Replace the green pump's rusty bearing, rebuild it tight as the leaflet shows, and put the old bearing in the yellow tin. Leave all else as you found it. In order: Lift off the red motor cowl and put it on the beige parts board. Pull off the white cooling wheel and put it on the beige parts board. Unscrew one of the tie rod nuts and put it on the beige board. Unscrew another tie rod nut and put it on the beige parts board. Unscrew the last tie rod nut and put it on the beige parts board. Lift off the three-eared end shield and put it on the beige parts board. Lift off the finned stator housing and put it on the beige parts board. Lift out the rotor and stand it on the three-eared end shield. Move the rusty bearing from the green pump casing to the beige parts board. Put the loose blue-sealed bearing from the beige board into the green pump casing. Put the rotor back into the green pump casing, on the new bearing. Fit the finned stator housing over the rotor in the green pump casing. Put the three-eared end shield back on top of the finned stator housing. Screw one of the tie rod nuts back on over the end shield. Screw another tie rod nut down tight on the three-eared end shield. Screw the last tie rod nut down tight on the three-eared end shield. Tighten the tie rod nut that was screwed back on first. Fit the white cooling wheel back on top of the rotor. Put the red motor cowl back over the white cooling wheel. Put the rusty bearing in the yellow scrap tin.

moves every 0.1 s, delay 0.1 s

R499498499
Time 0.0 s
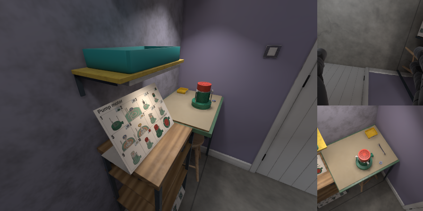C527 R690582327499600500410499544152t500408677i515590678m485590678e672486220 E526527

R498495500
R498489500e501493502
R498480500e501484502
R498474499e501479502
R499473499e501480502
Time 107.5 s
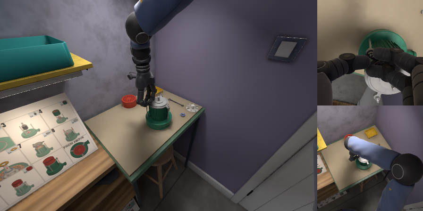C537 R485591381505600501542497591000t500489659i515513662m485504657e560443325 E492536

R496499497502539501500t500498500i500503500m500503500
R496499497502548501500t500496500i500504500m500504500
R497499497502549501500t500495500i500505500m500506501e509512514
R496499497502549500500t500495500i500503499m500509502
R496499497502549500500i500501498m500508502
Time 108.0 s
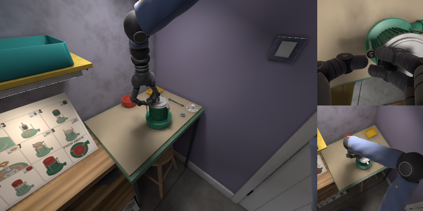C537 R484591380504600501593496538006t500484659i515518662m485509657e566449331 E492536

R496500498502549500500i500499498m500506502
R496500500503549501500e506513513
R496499500503549501500m500502501e505512512
R496499500502550500500e505514513
R496499501502551500500e505515514
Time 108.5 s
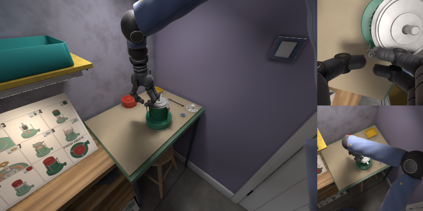C537 R482591380504600502586497449012t500482659i515517660m485516660e570455338 E492536

R497500502502551500500e505515514
R498499502503550501500
R499499502503550501500e506515512
R499499502502550500500
R499499502502550500500e504514512
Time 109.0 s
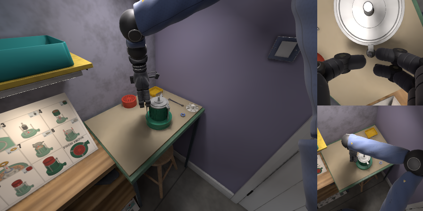C537 R482591382504600502508501400012t500482659i515517660m485516660e574462344 E492536

R500499502502551500500
R501498502502551501500e507514510
R502499502503551501500
R501499501503550500500e506513509
R502500500502550500500
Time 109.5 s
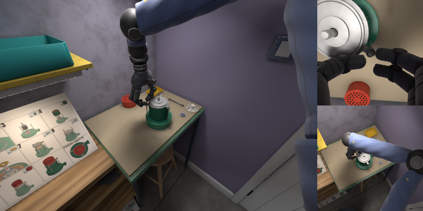C537 R482591383504600502424504436012t500482659i515517660m485516660e577469349 E492536

R502499500502550501500e507513508
R503499500502549501500
R503499498502548500500
R502499498502548500500e506512507
R502500498502548500500
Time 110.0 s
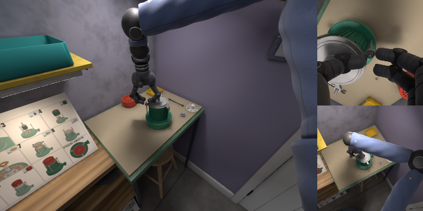C537 R484591384504600501402504522012t500482659i515517660m485516660e581476354 E492536

R502500497502549500500e506510506
R502499496503547501500
R500498497502532500500
R500499498500513500500
hold
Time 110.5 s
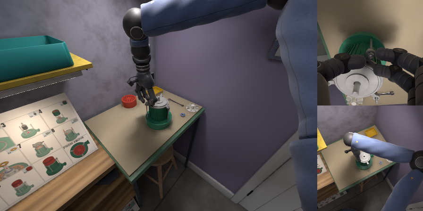C537 R485591383504600501443502582012t500482659i515517660m485516660e584481356 E492536

R499499499
Rt500503500i500497500m500498500
R499499499501499500500t500505500i500495500m500495500e498496498
R499499499501498500500t500505500i500495500e497491495
Rt500504500i500495500m500495500e497490494
R499499499500501500500t500504500i500495500m500495500e497492495
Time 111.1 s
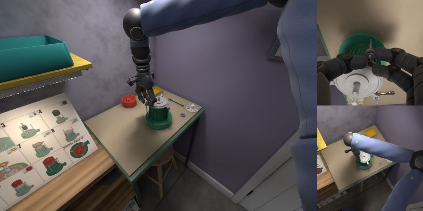C537 R485591383504600502442501581005t500486659i515513660m485513660e583479355 E492536

R499498499500501500500t500499500i500499500m500495500e498496497
R499499499500497500500t500500499i500498499m500500499e500499499
R499499500499482500500t500503497i500496497m500499499e499498499
R498499500498464500500t500506496i500494496m500498498
R497498500498454500500t500507496m500497498e495493496
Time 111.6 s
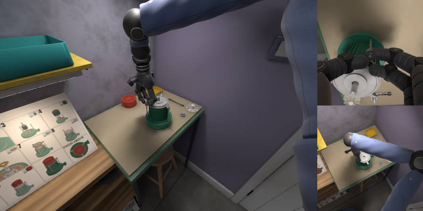C537 R485591383504600501434502575001t500486659i515512661m485509659e582475353 E492536

R496498500498452499500t500507496i500492496m500496498
R496498500499452499500e493491494
R495498500498453500500t500507496e497498499
R495498499498455500500e498499500
R495498499498454500500e496495497
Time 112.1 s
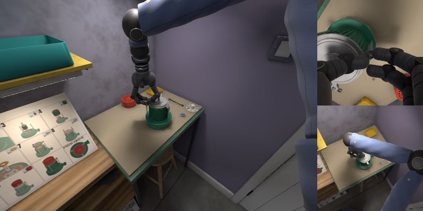C537 R484591384504600501400504497000t500487659i515512661m485505657e579471351 E492536

R495498498499452500500e494491494
R495498498499450500500e494490493
R495498497498450500500e493490493
R495498496498450500500e493489492
R496498496499450500500e493489492
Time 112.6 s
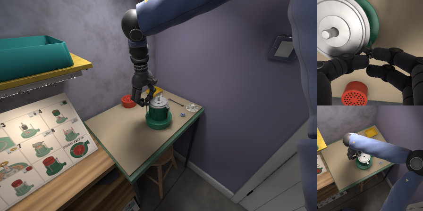C537 R482591383503600501440502420000t500487659i515512661m485504657e576466347 E492536

R497498495499449500500e494489492
R497498495499449500500e495489491
R498499495499449500500e494489491
R499498495499450500500e494489490
R500498495499450500500e495489490
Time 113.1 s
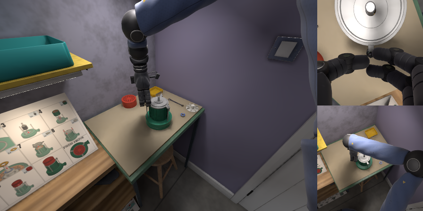C537 R482591381502600501530500405000t500487659i515512661m485504657e573459341 E492536

R500498496499450500500e495490490
R501498496499449500500t500507496i500490495m500499500e495490490
R501498497499449500500e494489489
R501498497499449500500
R502499498499450500500e494490489
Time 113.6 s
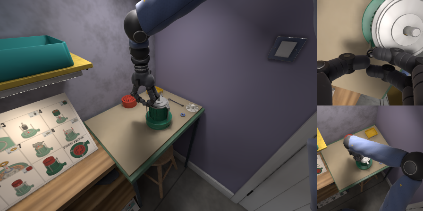C537 R483591380502600501595499468000t500489659i515513662m485504657e570452335 E492536

R502499499499450501500
R502499500499449501500e492490489
R501499501500449500500
R501499501500450500500
R500498502500450500500
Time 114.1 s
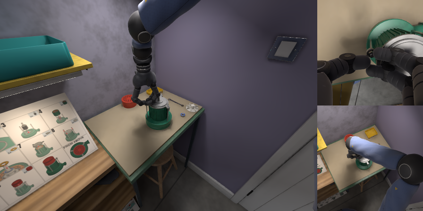C537 R484591380501600500581499558000t500489658i515514662m485504657e565446328 E492536

R500499501500464500500t500505497i500487493
R499499500500485500500
hold
hold
R498498499t500504498i500492496
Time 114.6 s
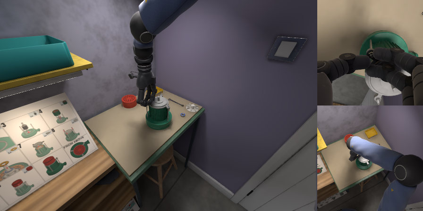C537 R485591381501600500542500591000t500489659i515514662m485504657e563443325 E492536

R498498499500504500500t500501499i500498499e509508510
R497498498500520500500t500499500i500501500m500501500e530527530
R497499497500539500500t500497500i500503500m500503500e539540542
R498500497500548500500t500495500i500504499m500504500
R496500497500549500500t500494500i500505499m500509501
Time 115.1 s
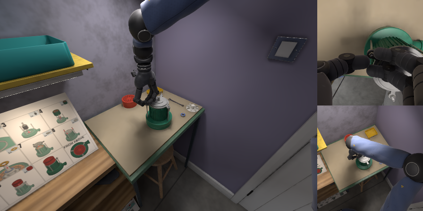C537 R485591380500600500573500568001t500487659i515515662m485505657e573452334 E492536

R494499496501549500500i500502499m500509502
R495498497501549499500t500497500i500500499m500508502
R497499499500549500500e504514512
R497500500500549500500i500499499m500503501
R496500500500548500500i500499499
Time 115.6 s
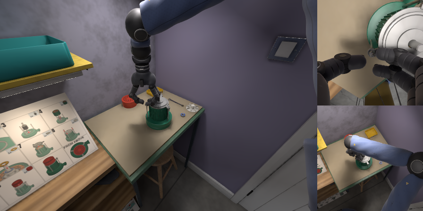C537 R483591380500600500599500484012t500482658i515518661m485516659e578461342 E492536

R496499500500549500500m500501501e503514511
R497499501500550500500e503512510
R497498501501550500500
R498499502500550500500
R498500502500550500500e503515510
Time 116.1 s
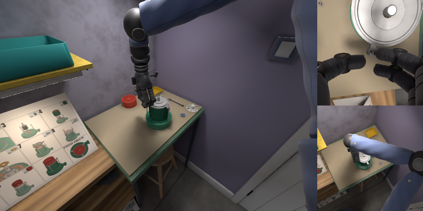C537 R482591381500600500546500411013t500481658i515517660m485517660e580468348 E492536

R499499502500549500500
R499498501500546499500
R500499502500546499500e500504504
R500500502501547500500
R501498502501549500500e505508505
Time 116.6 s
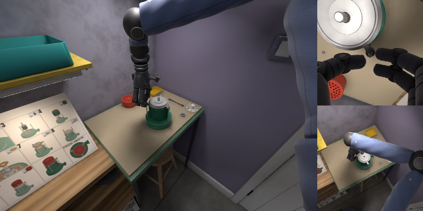C537 R482591383501600500459500409013t500481659i515517660m485517660e581473351 E492536

R502499501500550500500
R503499501500549500500e506512507
R502500501500548500500
R502499500500548500500e506512507
R502499499501549500500
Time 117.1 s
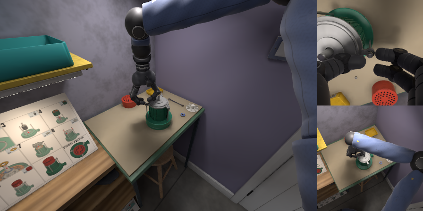C537 R483591384500600500403500477013t500482658i515517660m485517660e584478354 E492536

R503499498501549500500e506512506
R503500497500548500500
R502499497500548500500e505511506
R501500497500548500500
R501499497500541500500
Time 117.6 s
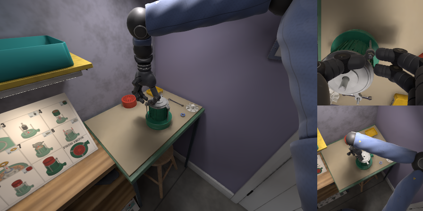C537 R485591383500600500422500562013t500482658i515517660m485517660e588484357 E492536

R500499498500522500500
R499498498500507500500
R499499498e499499499
hold
hold
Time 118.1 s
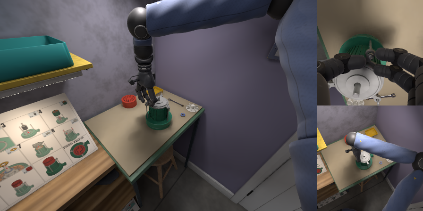C537 R485591383500600500443500583013t500482658i515517660m485517660e589486358 E492536

R499498499500498500500t500505500i500495500m500495500e499497498
R499498499500497500500e498493496
R499498499500499500500i500495500m500495500e499495497
R499499499501501500500t500504500i500495500m500495500
R500500499501500500500i500495500m500495500
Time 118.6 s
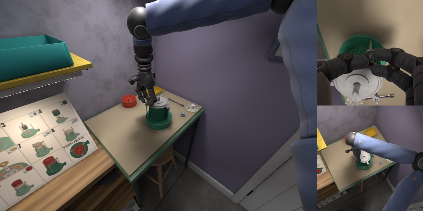C537 R485591383500600500442500581003t500486658i515513660m485512660e588483357 E492536

R499499499500495500500t500499500i500499500m500498500
R498499500500478500500t500501498i500497498m500499499
R497499501500461500500t500504496i500495496m500498497e496494498
R497498501500453500500t500506496i500494496m500497497
R496498501500451500500e494491495
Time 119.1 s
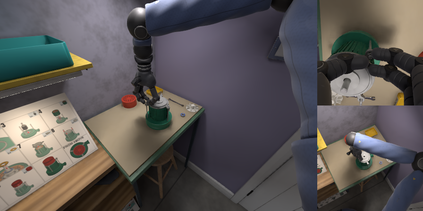C537 R485591383500600500415500553001t500486658i515511660m485508658e587482356 E492536

R496498501500450500500t500507496i500494497m500497499e493490495
R495498500500451500500e493490495
R495498500500451500500e493490495
R495498499500451500500t500508496i500493497e493490494
R494498498500451500500e493490494
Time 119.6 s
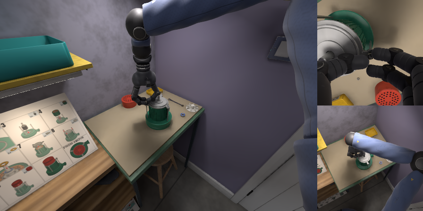C537 R483591383500600500407500464000t500487659i515511660m485505657e584476353 E492536

R495498498500451500500e493490494
R495498497500451500500e494490494
R495498496501451500500e494490494
R495498496501451500500e494489493
R495498495500450500500e494489492
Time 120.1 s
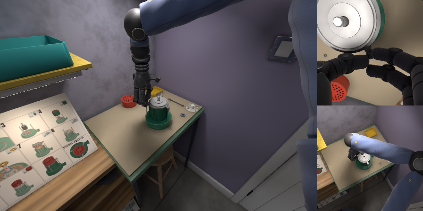C537 R482591382500600500471500404000t500487659i515511661m485504657e580470349 E492536

R495498495500450500500e494489492
R496498495500451500500e495489492
R497498494500451500500e495489491
R497498494500451500500e495489491
R498498494500450500500e494489491
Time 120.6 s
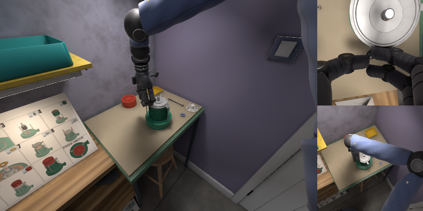C537 R482591381500600500559500419000t500487659i515512661m485504657e577462344 E492536

R499498494500450500500e494488491
R500498495500451500500e495489490
R501499496500451500500e495490490
R501499497500451500500e494490491
R501499498499451500500i500489494
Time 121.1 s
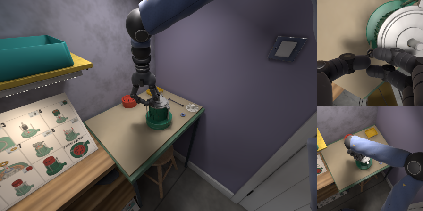C537 R483591380500600501600500498000t500489658i515514662m485504657e574456338 E492536

R501499500499451500500
R501499500500450500500t500504497e492490489
R501499501500450500500
R501499502500451500500
R500498502500451500500e489490490
